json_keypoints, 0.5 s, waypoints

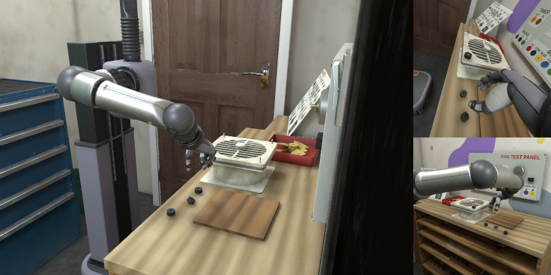R 449 -307 104, -31 16 -94, 55 83 -4, 32, tips 12 17 104, 20 62 105, 5 61 105, -9 34 55. Base. Camera 778 -1035 463, -36 87 -33, 92 38 0
{"arm": {"points": [485.3, -326.4, 216.5, 434.1, -328.5, 104.8, 462.9, -285.0, 103.0], "thumb": [12.3, 16.7, 104.2], "index": [20.1, 61.7, 104.8], "middle": [4.9, 61.4, 105.2], "ring": [-8.7, 34.0, 54.9]}, "base": [0.0, 0.0, 0.000]}

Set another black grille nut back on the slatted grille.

{"arm": {"points": [506.7, -299.8, 165.0, 466.0, -346.1, 58.7, 445.5, -297.6, 58.5], "thumb": [12.5, 16.4, 104.3], "index": [20.0, 61.1, 104.7], "middle": [4.9, 61.9, 105.1], "ring": [-8.7, 34.0, 55.0]}, "base": [0.1, 0.2, 0.000]}
